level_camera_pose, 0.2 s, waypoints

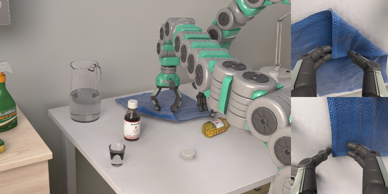R 273 637 1433, 0 100 1, -48 -1 88, 39, tips 0 -29 145, 12 27 146, -12 27 146. L 107 631 1434, 0 100 0, -99 0 -12, 39, tips 0 29 145, 12 -28 146, -12 -28 146. Camera 656, 2 38 92, 100 -4 0
R568659608500600501452499588039t500500500i500500500m500500500 L527658609500600500401500488039t500500500i500500500m500500500

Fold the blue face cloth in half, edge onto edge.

R568660608500600500452500588039i500501501m500501501 L527658609500600500401500487039
